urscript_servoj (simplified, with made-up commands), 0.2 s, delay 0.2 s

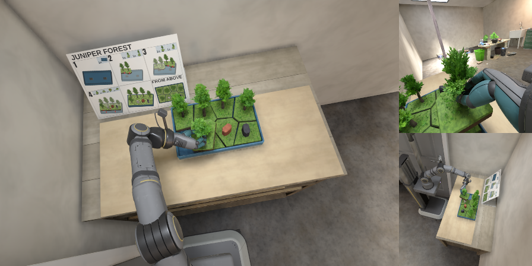R joints -16 46 -4 71 126 -91 6, 564 -70 190, 50 -63 -60, -78 -62 0, 3, tips 13 30 105, 17 47 106, 4 45 105. Torso joints 500. Base. Camera 260 -72 961, 37 1 -93, -15 -99 -7
servoj([-0.2829, 0.7951, -0.0706, 1.2359, 2.1999, -1.5869, 0.1111])
rq_move(245)
set_thumb([0.013, 0.030, 0.105])
set_index([0.017, 0.047, 0.106])
set_middle([0.004, 0.045, 0.105])
set_torso([0.500])
set_base([0.000, 0.000, 0.0000])

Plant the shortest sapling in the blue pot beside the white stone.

servoj([-0.3535, 1.1431, -0.0309, 0.7893, 2.2309, -1.7495, 0.1065])
rq_move(255)
set_thumb([0.018, 0.046, 0.099])
set_index([0.017, 0.034, 0.101])
set_middle([0.004, 0.043, 0.104])
